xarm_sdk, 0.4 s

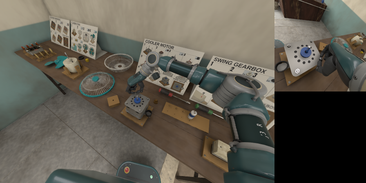R 481 101 113, -13 -4 -99, -32 95 0, 6, tips 17 31 106, 18 61 107, 6 43 74, -10 40 66, -21 39 59. Base. Camera 130 13 557, 63 13 -76, 20 -98 0
arm.set_servo_cartesian([480.6, 100.5, 113.3, 179.9, -7.8, -161.0])
arm.set_gripper_position(50)
arm.move_thumb(17.1, 31.4, 106.3)
arm.move_index(18.1, 61.1, 107.2)
arm.move_middle(5.9, 43.0, 73.6)
arm.move_ring(-10.2, 40.1, 65.8)
arm.move_little(-21.0, 39.3, 59.3)
base.move(0.0, 0.0, 0.0)

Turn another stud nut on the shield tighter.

arm.set_servo_cartesian([482.1, 102.3, 112.5, 180.1, -7.7, -161.2])
arm.set_gripper_position(58)
arm.move_index(18.1, 62.9, 107.5)
arm.move_middle(5.8, 43.3, 73.3)
arm.move_ring(-10.2, 40.6, 65.6)
arm.move_little(-20.6, 39.5, 59.4)
